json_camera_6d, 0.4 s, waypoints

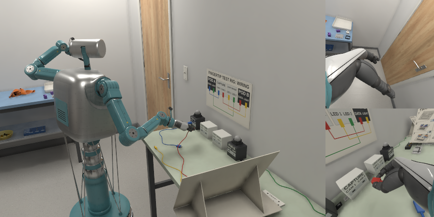R 186 132 1785, 66 30 69, 65 24 -72, 5, tips 16 33 124, 17 62 125, 7 46 62. L -611 -399 2201, 87 41 29, 33 -1 -95, 96, tips 15 12 123, 21 -106 124, 4 -106 125. Base. Camera 849, -4 -94 -35
{"right": {"position": [0.186, 0.132, 1.785], "rotation": [0.384, -0.922, 0.040, 0.650, 0.239, -0.721], "gripper": 0.005, "thumb": [0.016, 0.033, 0.124], "index": [0.017, 0.062, 0.125], "middle": [0.007, 0.046, 0.062]}, "left": {"position": [-0.611, -0.399, 2.201], "rotation": [0.380, -0.913, 0.145, 0.326, -0.015, -0.945], "gripper": 0.096, "thumb": [0.015, 0.012, 0.123], "index": [0.021, -0.106, 0.124], "middle": [0.004, -0.106, 0.125]}, "base": [0.000, 0.000, 0.000]}

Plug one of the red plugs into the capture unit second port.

{"right": {"position": [0.226, 0.151, 1.817], "rotation": [0.458, -0.885, -0.083, 0.428, 0.301, -0.852], "gripper": 0.000, "thumb": [0.018, 0.048, 0.119], "index": [0.018, 0.046, 0.120], "middle": [0.007, 0.046, 0.063]}, "left": {"position": [-0.611, -0.399, 2.201], "rotation": [0.380, -0.914, 0.145, 0.325, -0.015, -0.946], "gripper": 0.096, "thumb": [0.015, 0.012, 0.123], "index": [0.021, -0.106, 0.124], "middle": [0.004, -0.106, 0.125]}, "base": [0.000, 0.000, 0.000]}
